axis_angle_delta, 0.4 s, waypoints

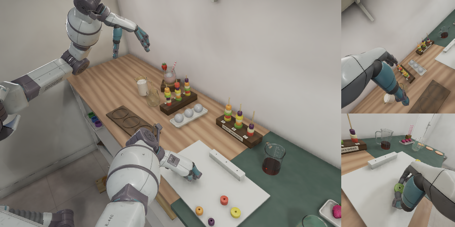R 752 -152 12, 22 19 -96, 64 -77 0, 14, tips 25 33 133, 26 82 135, 9 54 80. L 689 274 398, 0 0 -100, -100 0 0, 119, tips 21 14 152, 30 -130 154, 6 -130 154. Base. Camera 584 -700 756, 19 78 -60, 94 -32 -11

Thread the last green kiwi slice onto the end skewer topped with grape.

right position: 0.0 0.0 1.6; rotation: -0.59 -0.69 -0.42 0.1; gripper: 0.0; thumb: 0.0 0.4 -0.2; index: 0.1 -0.5 -0.2; middle: 0.0 0.1 -0.2
left position: 0.0 0.0 0.0
base: 0.0 0.0 0.0
